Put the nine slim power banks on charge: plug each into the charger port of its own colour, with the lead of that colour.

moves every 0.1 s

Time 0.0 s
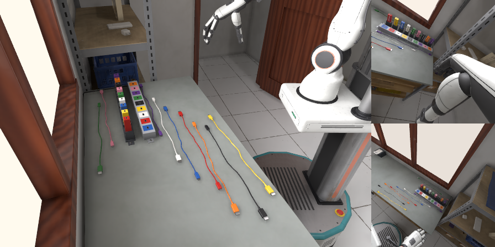C537 R548605552501600500400501501136t521485675i530648677m506649678r482650673l460647646e650509487

hold
Ri499500500m500498500
Ri497500500m500473498r500485502l500497502
Ri494500500m501437479r501441491l502469509
Ri493500499m502425446r502417458l509424494
Rm503449440r503434425l510416453
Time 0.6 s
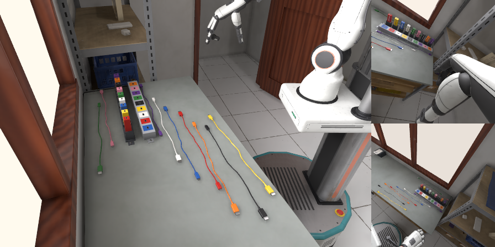C537 R548605552501600500400501501108t521484675i524647677m507581651r483585658l464604654e650509487

Rm502480460r502472437l506450436
Rm501496486l501488454
R500500500m500499491r501500493l500502481
Ri500501500r500500497
Rt500506501i500496500l501501496
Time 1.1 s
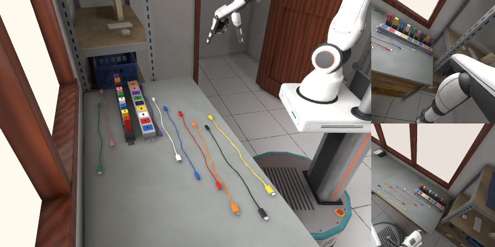C537 R548605552501600500400501501097t521484675i522643678m509562607r486557595l469555587e650509487

Rt500511501i500490500
Rt500514501i500488500
Rt500513500i500489500
Rt500512500i500488500
Rt500512500i500489500
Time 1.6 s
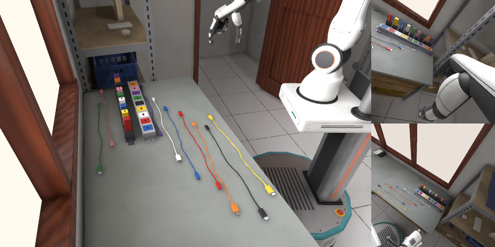C537 R548605552501600500400501501068t522504677i522625678m509562606r486557593l470555585e650509487

Rt500512500i500489500
Rt500511500i500488494
Rt500509498i500488488
Rt500509492i501489480
Rt501510484i502490485
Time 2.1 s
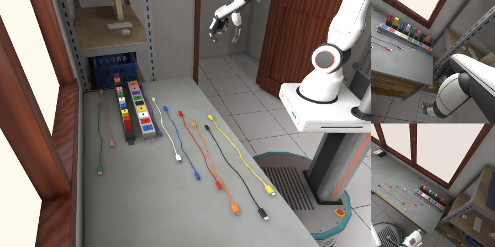C537 R548605552501600500400501501039t522522674i522604664m509562606r486557593l470555585e650509487

Rt500506488i502490492
Rt500504491i501490499
Rt501507492i500495500
Rt502512494i500496500
hold
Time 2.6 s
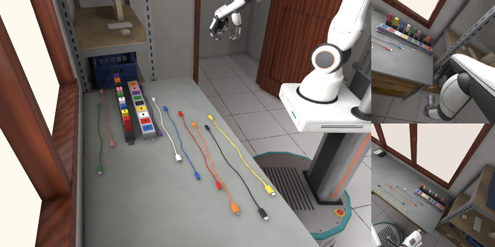C537 R548605552501600500400501501022t523533657i524593657m509561605r486557593l470555585e650509487

Rt501507499
Rt500497499i501497499
Rt500504497i502490496m500500497r500501497l500501497
Rt500502500i500500499m500501500r500500501l501500500
Rt501507499i500497499m500500499r500500499l501500499
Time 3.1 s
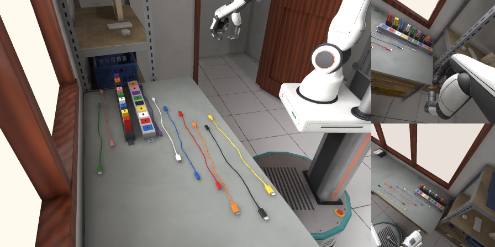C537 R548605552501600500400501501010t524542653i526586655m509562604r486557592l470556583e650509487

Rt500500501i499505502m500500502r500500502l500500501
Rt500499501
Rl500500501
hold
hold
R500499500
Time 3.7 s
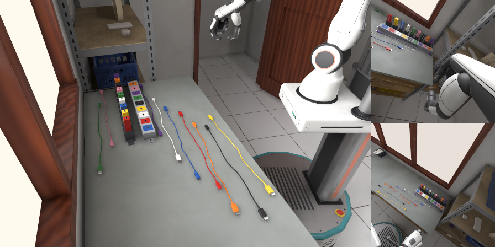C537 R548605552501600500400501501012t524543655i525590656m509562605r486557594l469556585e650509487

R500494500e500495500
R501486500e500486500
R501478500e501480499
R500474499e501479499
R500475499e501479499
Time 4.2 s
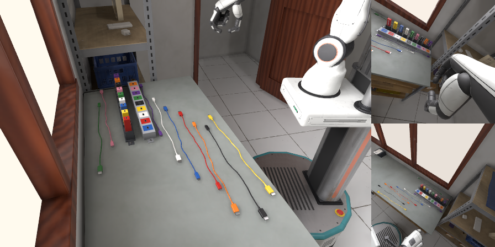C537 R548594552501600500400501501012t524543655i525590657m509562605r486557594l469556585e650502486

R500478500e500479500
R500480500e499480501
R500484500e499480501
R501491500e499485501
hold
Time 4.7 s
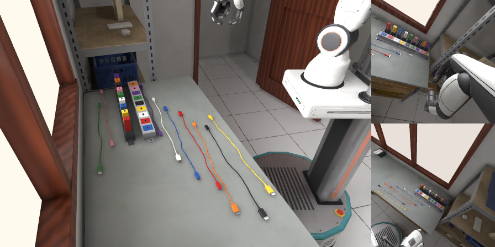C537 R548587552501600500400501501012t524543655i525590657m509562605r486557594l469556585e650492487

hold
hold
R500499500
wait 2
R500501500
R499502501501500499500
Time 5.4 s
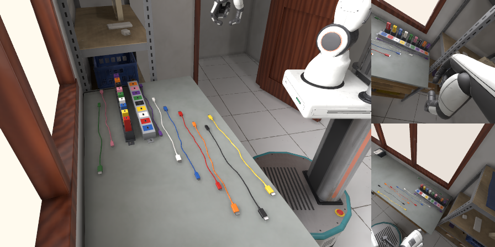C537 R548587552501600500400501501012t524543655i525590657m509562605r486557594l469556585e650492487

R497504502503500498500
R496505503503500498500
R496507503504499498500
R495508504505499498500
R493509504506499498500
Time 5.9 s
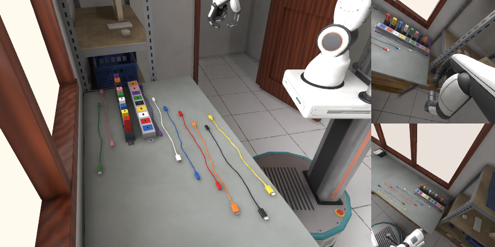C537 R546591555505600507400505500012t524543655i525590657m509562605r486557594l469556585e648492489

R491510505507499497500
R488511504507498497500
R486511505508498498500
R484511504509498499500
R481510503511497500500
